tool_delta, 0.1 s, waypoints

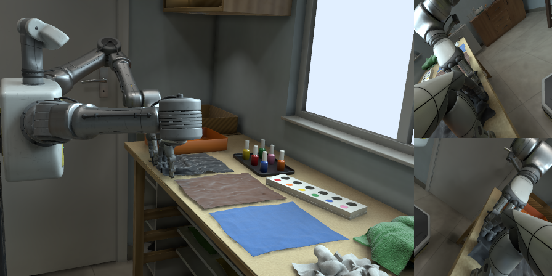R -115 499 1458, -1 100 1, -41 -2 91, 65, tips 12 10 134, 25 92 135, 6 91 135, -12 92 131. L -172 498 1585, 1 100 -1, -42 1 91, 65, tips 12 -10 134, 25 -92 136, 6 -91 135, -11 -92 131. Base. Camera 517, 1 25 97, 100 -5 0

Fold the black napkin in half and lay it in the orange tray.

R500498501502500499506t500500500i500500500m500515498r500500500 L500501500499500501506t500500500i500500500m500487498r500500500 B500500500
